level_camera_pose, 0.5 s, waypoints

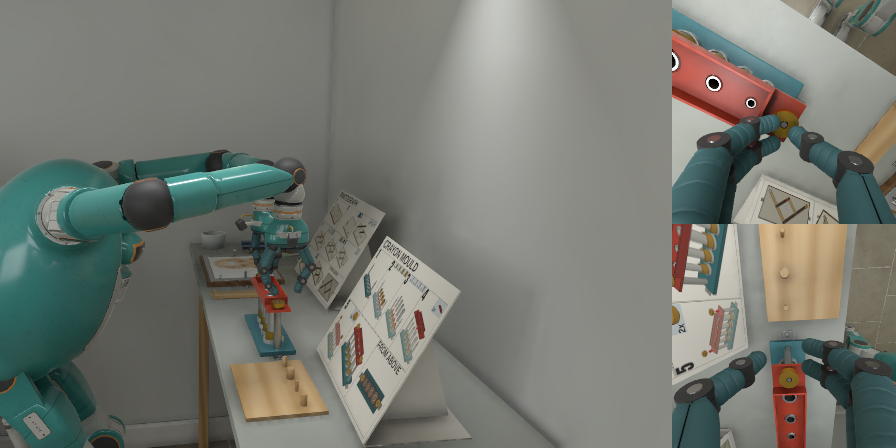R -89 400 1345, 0 100 1, -96 0 -27, 33, tips 0 -25 145, 12 25 146, -12 24 147. L -164 436 1624, 1 100 -2, -66 2 75, 7, tips 0 13 146, 12 -12 147, -12 -10 147. Camera 1392, 1 19 98, 100 -4 0
R478600586500600501404500473033t500500500i500500500m500500500 L459609656501600498434502575007t500500500i500500500m500500500

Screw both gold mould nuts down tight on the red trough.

Ri500501500m500499500 L458607655500600499406500535037t500513499i500479500m500486500
